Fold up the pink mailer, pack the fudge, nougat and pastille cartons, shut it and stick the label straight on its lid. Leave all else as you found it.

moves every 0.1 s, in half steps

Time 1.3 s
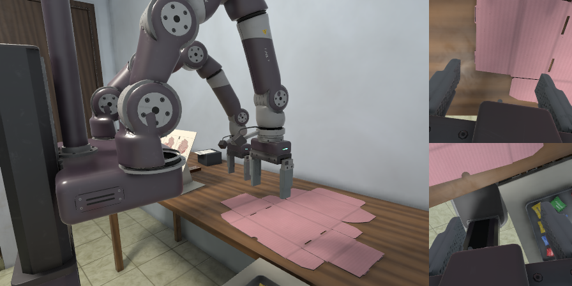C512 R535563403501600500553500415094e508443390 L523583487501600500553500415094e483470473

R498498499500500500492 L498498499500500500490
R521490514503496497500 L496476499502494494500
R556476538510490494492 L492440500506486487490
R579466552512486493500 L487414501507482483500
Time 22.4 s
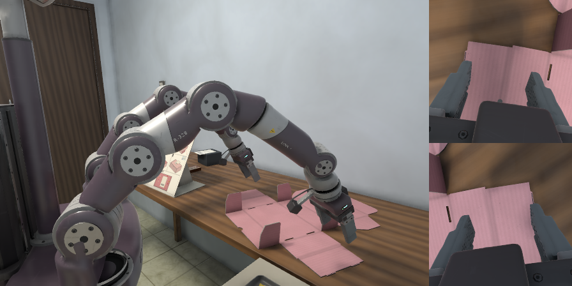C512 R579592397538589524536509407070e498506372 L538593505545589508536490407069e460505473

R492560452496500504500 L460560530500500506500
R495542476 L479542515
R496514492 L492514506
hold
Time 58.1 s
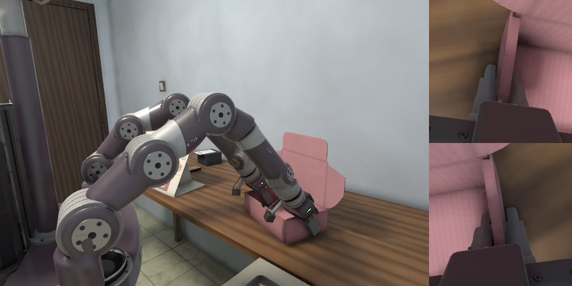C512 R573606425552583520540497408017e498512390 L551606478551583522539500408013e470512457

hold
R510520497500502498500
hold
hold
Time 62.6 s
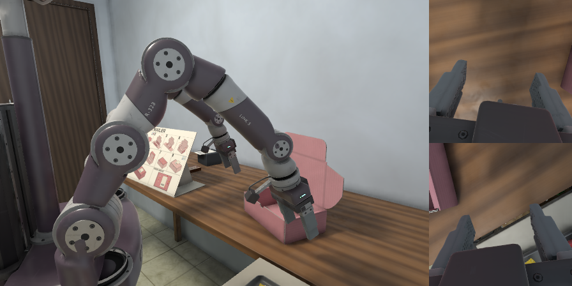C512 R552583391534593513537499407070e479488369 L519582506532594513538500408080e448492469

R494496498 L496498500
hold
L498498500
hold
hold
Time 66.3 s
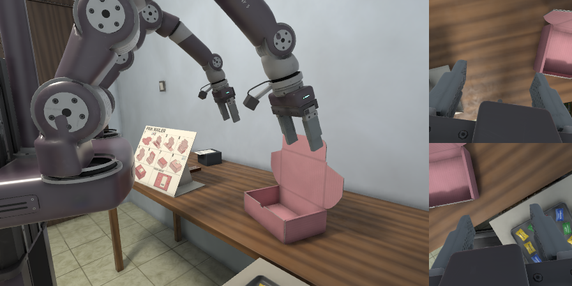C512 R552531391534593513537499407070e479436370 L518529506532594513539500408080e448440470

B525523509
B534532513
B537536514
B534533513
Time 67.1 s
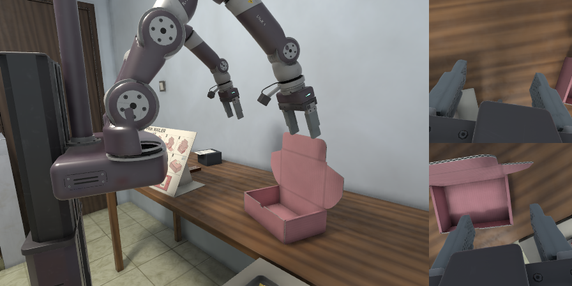C512 R564531425533593514542499409070e491435398 L525530538531594514543500410080e455439496

hold
hold
hold
hold
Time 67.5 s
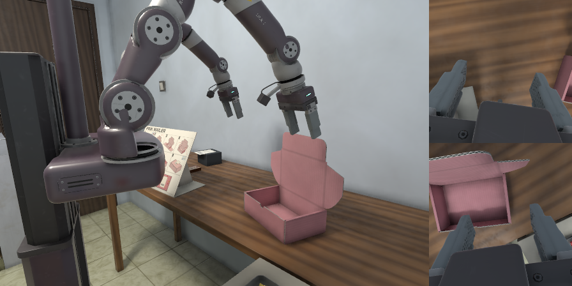C512 R564531424533593515542499409070e492436398 L525530537531594515543500410080e456440497

hold
hold
hold
hold
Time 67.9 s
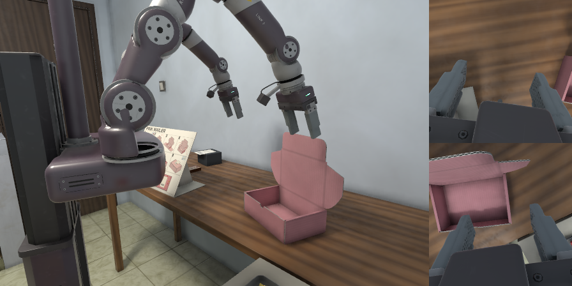C512 R564531423533593515542499409070e492436398 L524529537531594515543500410080e456440497

L487530529500498502500
L474562558498496502500
L465574569498496504500
L461570570498496504500
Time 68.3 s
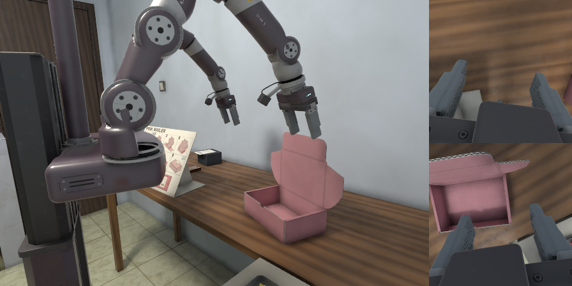C512 R564531424533593515542499409070e492436398 L520540546529595514545499411080e458445504

L457568570498496504500
L455566570500496502500
L451566567500494504500
L449564567498494504503
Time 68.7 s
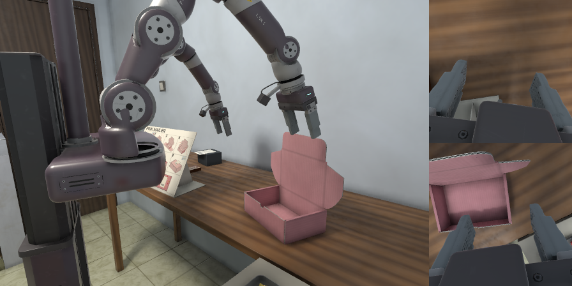C512 R564531424533593515542499409070e492436398 L511555561526596513548499412080e459454516

L443560566498494504500
L439558566500494504500
L433556563499494506500
L430554559497494506500
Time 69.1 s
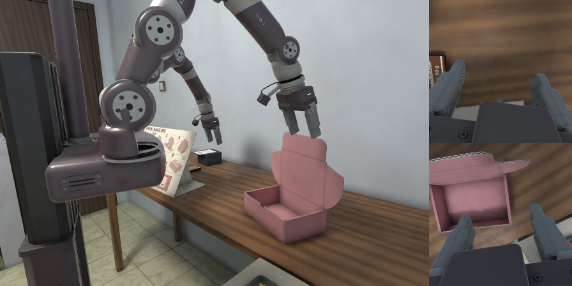C512 R564531424533593515542499409070e492436398 L499568575522597512551499414083e457464527

L426552557497492506500
L422550552497492508500
L417552546497492508500
L414552537497492508500
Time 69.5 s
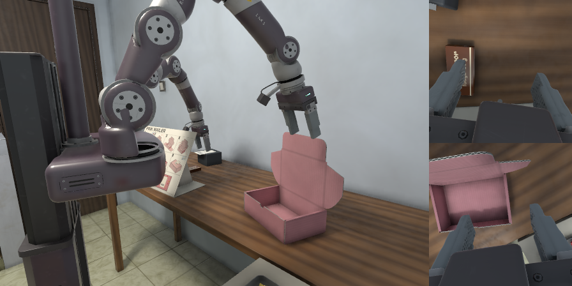C512 R564531424533593515542499409070e492436398 L483579587517598509556498417083e450474537

L413556527497490508500
L416560515497490510500
L426564500497490510500
L441562490497492508500
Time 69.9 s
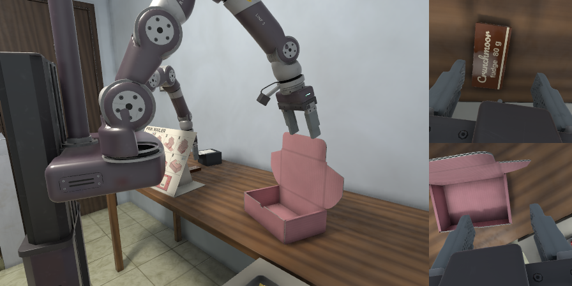C512 R564531424533593514542499409070e492436398 L466592591510599507562499421083e444483544

L465538490
L486512495500498502500
hold
hold
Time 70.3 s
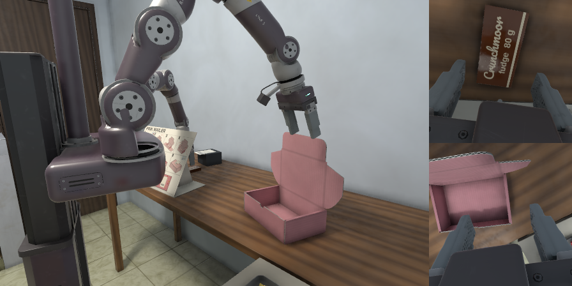C512 R564531424533593514542499409070e492436398 L461598590508599506563500423083e442486545

hold
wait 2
L500496496
hold
hold
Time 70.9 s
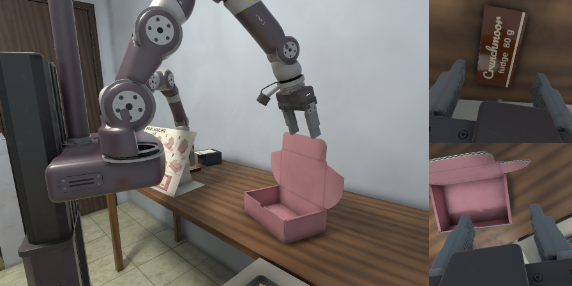C512 R564531424533593514542499409070e492436398 L462598590508599506563500423083e442486545

hold
L509522513500498500497
L519546528
L519554526502498500497
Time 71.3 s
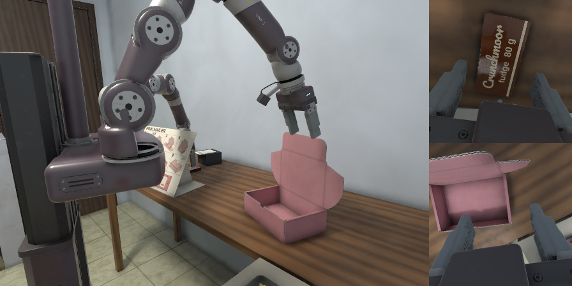C512 R564531424533593515542499409070e492436398 L464602592508600506564499423080e444493546

L514546516
L508530505502500500497
L502514498
L500502498502500498497
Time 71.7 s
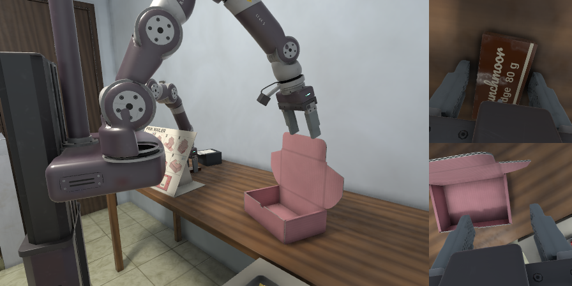C512 R564531424533593514542499409070e492436398 L466610595507600506564500423074e445501547

hold
L498498498500500500500
L498498498500500500497
hold
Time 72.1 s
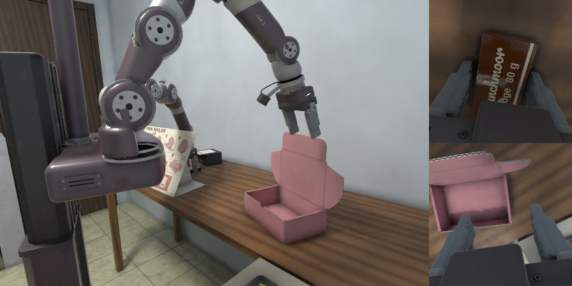C512 R564531424533593514542499409070e492436398 L466610595508599507564500423068e445501547

L498496498500500500497
hold
L500498498500500500497
L500498498
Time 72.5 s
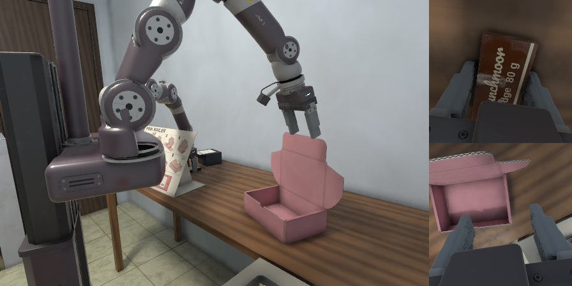C512 R564531424533593514542499409070e492436398 L466610595508599507564500423062e445501547

L500498498500500500497
hold
L498498498500500500497
hold
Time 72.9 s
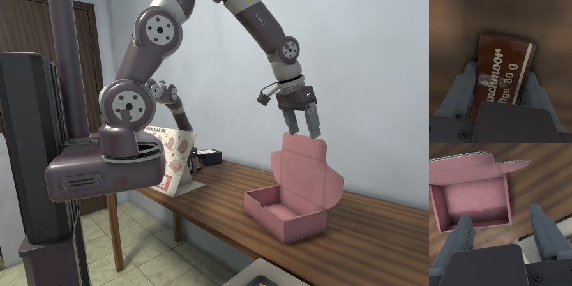C512 R564531424533593514542499409070e492436398 L466610595508599506564500423056e445501547

L498496498500500500497
hold
hold
hold
L500484496
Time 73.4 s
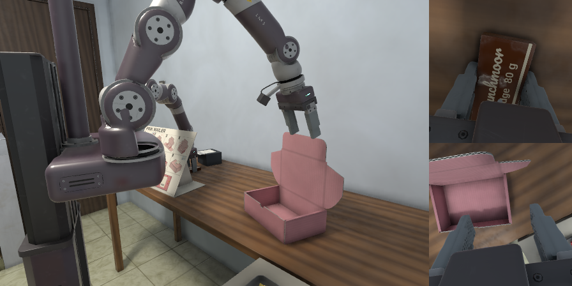C512 R564531424533593514542499409070e492436398 L466610595508600506564500423054e445501547

L498472496
L498468498
L504472496
L538474484500502500500
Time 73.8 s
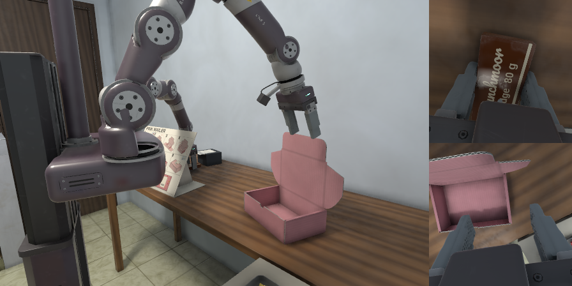C512 R564531424533593514542499409070e492436398 L466605594508599506564500423054e445496546

L574472467500506500500
L588470451500506500500
L581470438500506500500
L574468429500506500500
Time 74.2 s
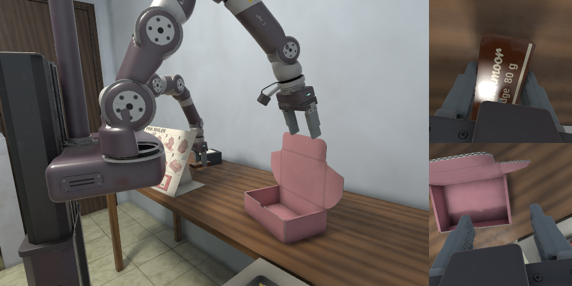C512 R564531424533593514542499409070e492436398 L483599585508600506561500421054e455491541

L566470422500506498500
L561470420500506498500
L557472415
L555472411498504500500
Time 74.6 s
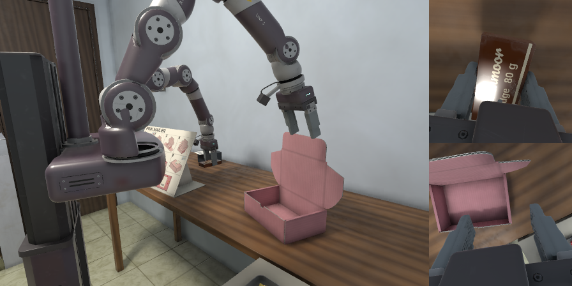C512 R564531424533593514542499409070e492436398 L496594569508599507558500419054e464482531

L552472409498506500500
L548474408
L546474406500504500500
L544476404500504500500
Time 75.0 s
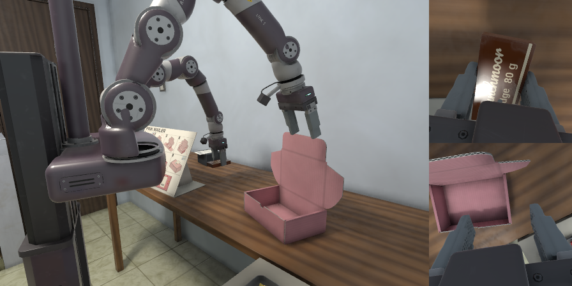C512 R564531424533593514542499409070e492436398 L507589550509599506556500417054e472474520

L542476404498504500500
L540478404498504500500
L540478404498506500500
L538480405
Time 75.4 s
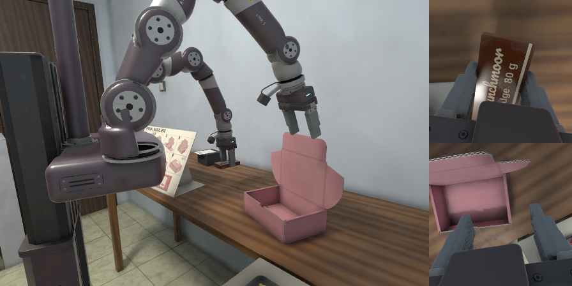C512 R564531424533593514542499409070e492436398 L516584530509599506553500415054e477469507

L538480403500504500500
L536482403500504500500
L538482401498504500500
L536484403498504500500
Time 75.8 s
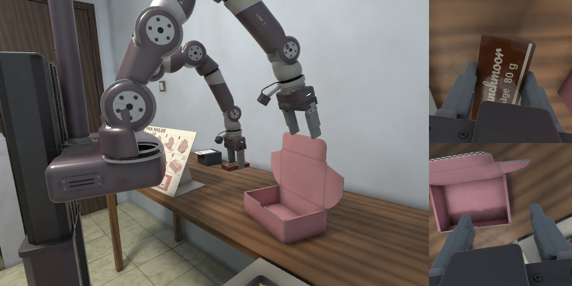C512 R564531424533593514542499409070e492436398 L525580509509599506551501414054e481466493

L538486403498506500500
L538488401
L538490401500504500500
L536494403500506500500
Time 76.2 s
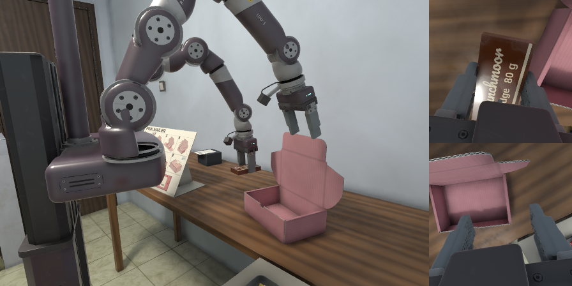C512 R564531423533593514542499409070e492436398 L533578488509599506548501412054e485466480

L538496403498506498500
L542498404498506498500
L544502404498506500500
L546512408498506500500
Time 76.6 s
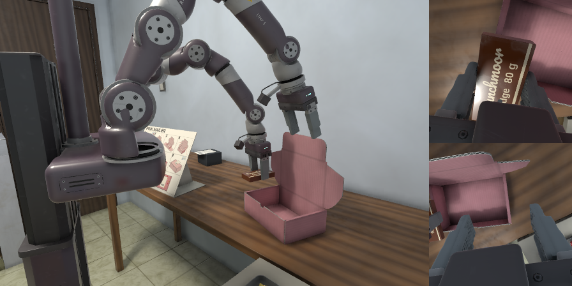C512 R564531423533593514542499409070e492436398 L542578468509599505544501410054e488471468

L551520415498506500500
L556534427500508498500
L556544443500508498500
L535532469498506498500
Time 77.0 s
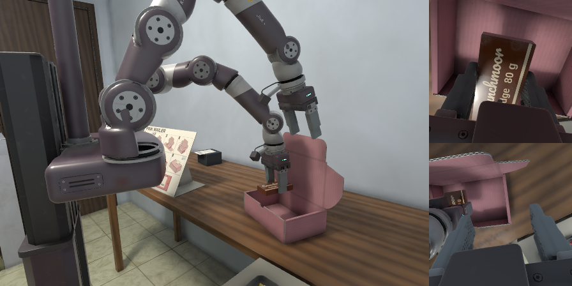C512 R564531423533593515542499409070e492436398 L554585452509599505540501408054e493487459

L513510491
hold
hold
hold
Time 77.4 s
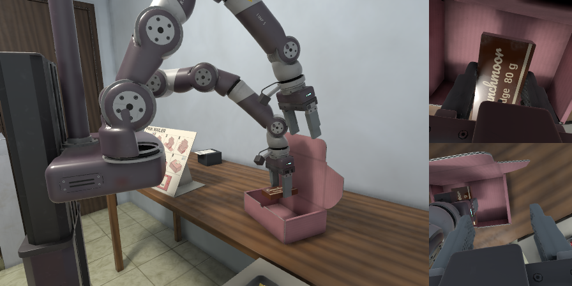C512 R564531423533593515542499409070e492436398 L555586451510599504539500408054e494489458

hold
L498500502
L498500504
hold
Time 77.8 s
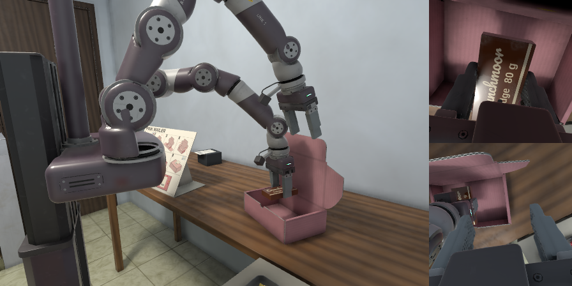C512 R564531423533593515542499409070e492436398 L556587451510599504538500408054e494489459

hold
hold
E502500
E518499
E546498
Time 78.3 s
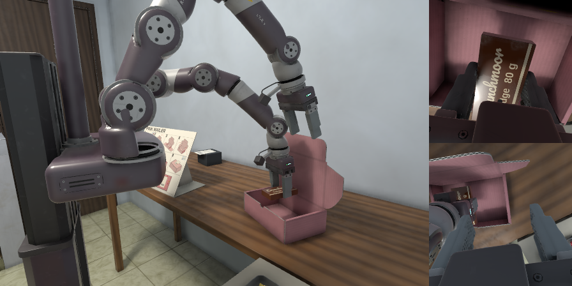C512 R564531423533593515542499409070e492436398 L556587451510599504538500408054e494489459

E581496
E611494
E629493
E630493
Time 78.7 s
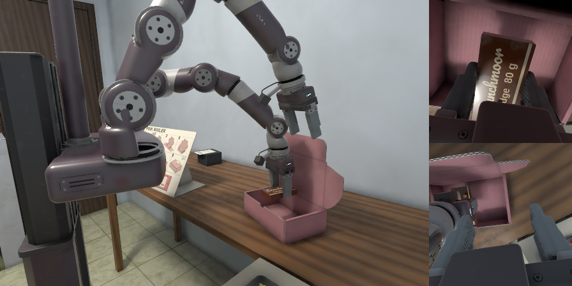C512 R564531423533593515542499409070e492436398 L556587451510599504538500408054e494489459

E615494
E585496
hold
hold
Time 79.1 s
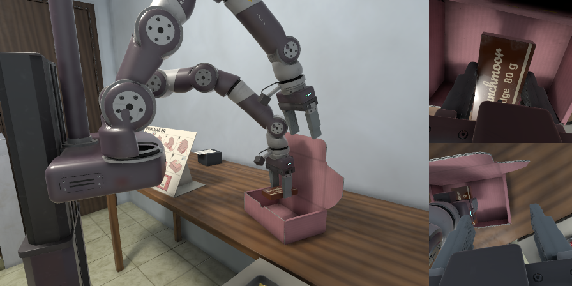C512 R564531423533593515542499409070e492436398 L556587451510599504538500408054e494489459

hold
hold
hold
hold
hold
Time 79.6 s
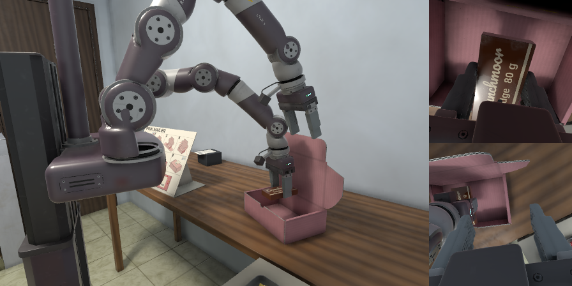C512 R564531423533593515542499409070e492436398 L556587451510599504538500408054e494489459

L500538500
L502576499
L500594500
L500584500
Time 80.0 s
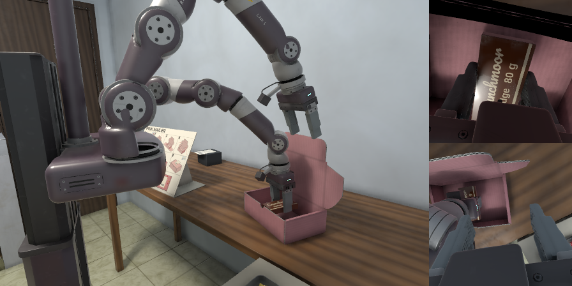C512 R564531423533593515542499409070e492436398 L556602451509600504539500408054e496501458

L498560501
L496532501
L496512501
L498504501500500500508
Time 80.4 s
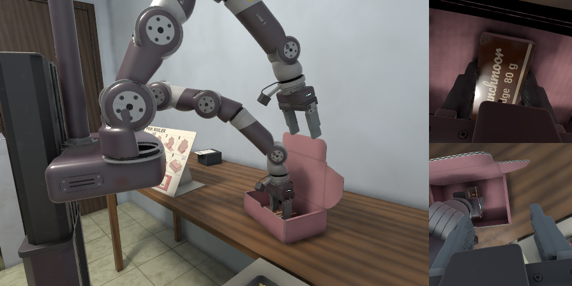C512 R564531423533593515542499409070e492436398 L556609451510599504539500408054e496510458

L498500501
hold
hold
L498492501
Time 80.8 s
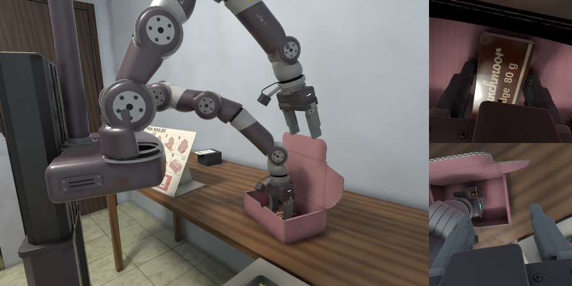C512 R564531423533593515542499409070e492436398 L556609451509600504539500408062e496511458

L497462500
L496428501500500500505
L493404500
L488396501500502500500
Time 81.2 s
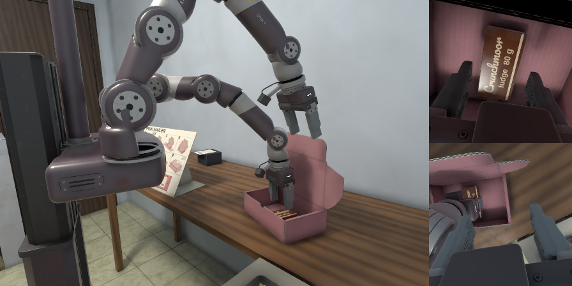C512 R564531423533593515542499409070e492436398 L556594451510599504538500408067e495498458

L484406509499514498500
L482420523499528498500
L479432532499534498500
R494498499500502500504 L476434536499536498500
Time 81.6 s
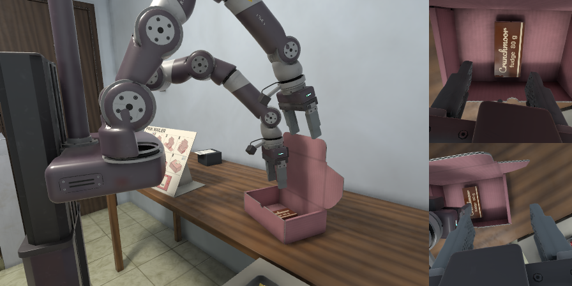C512 R564531423533593515542499409070e492436398 L552578455512599501520498402067e491480462

R474496484498510504500 L470436538499536498500
R453492467499520508506 L467440540499536498500
R441490458498524511500e481492491 L467442543498536497500e474434533
R439492458496524512500 L465444544498536497500
